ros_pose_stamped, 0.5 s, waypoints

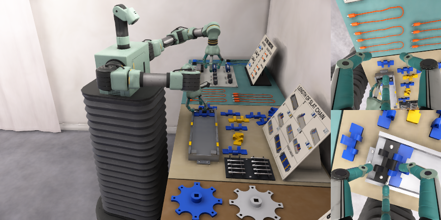R 376 189 61, 26 15 -95, 2 -99 -15, 66, tips 0 -41 143, 36 21 143, -35 20 143. L 391 463 213, 0 0 -100, 83 56 0, 72, tips 0 44 147, 38 -22 147, -38 -22 147. Base. Camera 698 -1261 807, -31 84 -45, 94 33 -4
right_pose: {position: {x: 0.3762, y: 0.1887, z: 0.0606}, orientation: {x: -0.988, y: -0.001, z: -0.134, w: 0.077}}
right_gripper: {position: 0.0662}
right_thumb: {thumb_x: 0.0000, thumb_y: -0.0412, thumb_z: 0.1431}
right_index: {index_x: 0.0356, index_y: 0.0206, index_z: 0.1432}
right_middle: {middle_x: -0.0355, middle_y: 0.0205, middle_z: 0.1431}
left_pose: {position: {x: 0.3910, y: 0.4630, z: 0.2134}, orientation: {x: -0.472, y: -0.882, z: -0.002, w: 0.001}}
left_gripper: {position: 0.0720}
left_thumb: {thumb_x: 0.0000, thumb_y: 0.0437, thumb_z: 0.1465}
left_index: {index_x: 0.0385, index_y: -0.0225, index_z: 0.1470}
left_middle: {middle_x: -0.0378, middle_y: -0.0219, middle_z: 0.1467}
base: {forward: 0.0000, left: 0.0000, turn_left: 0.000}

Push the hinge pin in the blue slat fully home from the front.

right_pose: {position: {x: 0.3993, y: 0.1945, z: 0.0593}, orientation: {x: -0.988, y: -0.001, z: -0.134, w: 0.078}}
right_gripper: {position: 0.0661}
right_thumb: {thumb_x: 0.0000, thumb_y: -0.0405, thumb_z: 0.1429}
right_index: {index_x: 0.0355, index_y: 0.0206, index_z: 0.1427}
right_middle: {middle_x: -0.0354, middle_y: 0.0200, middle_z: 0.1433}
left_pose: {position: {x: 0.3911, y: 0.4624, z: 0.2136}, orientation: {x: -0.472, y: -0.882, z: -0.002, w: 0.001}}
left_gripper: {position: 0.0721}
left_thumb: {thumb_x: 0.0000, thumb_y: 0.0445, thumb_z: 0.1465}
left_index: {index_x: 0.0382, index_y: -0.0223, index_z: 0.1469}
left_middle: {middle_x: -0.0369, middle_y: -0.0217, middle_z: 0.1467}
base: {forward: 0.0002, left: 0.0003, turn_left: 0.000}
